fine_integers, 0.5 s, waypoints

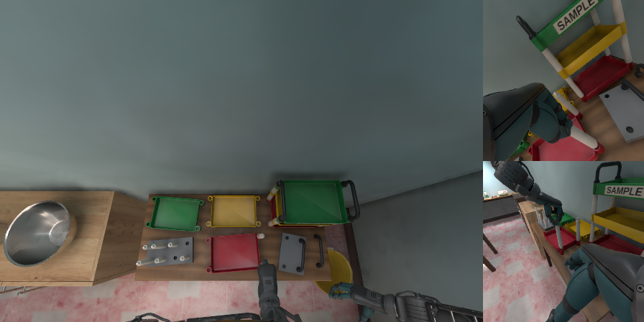R -22 -381 214, -50 36 -78, 69 71 -11, 96, tips 15 -12 123, 21 106 124, 4 106 125, -13 107 122. L 95 -98 206, 4 3 -100, -100 1 -4, 0, tips 14 -38 124, 23 -47 125, 5 -56 125, -10 -43 56. Base. Head 0 69. Camera 216 0 1079, 36 0 -93, 0 -100 0
-2187,-38098,21426,-9756,-22828,-1890,9600,1498,-1206,12306,2110,10569,12422,397,10636,12531,-1253,10673,12161,9450,-9793,20572,-21785,21934,-45,0,1374,-3772,12424,2320,-4707,12455,547,-5593,12537,-999,-4348,5582,0,0,0,8,12000

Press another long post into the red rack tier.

-2213,-38090,21436,-9756,-22827,-1891,9600,1492,-1200,12307,2112,10562,12425,393,10631,12533,-1256,10666,12164,9447,-9839,19355,-21766,21914,-2,0,1301,-4511,12207,2381,-4946,12467,546,-4782,12133,-997,-4311,5586,2,-1,2,-21,12000
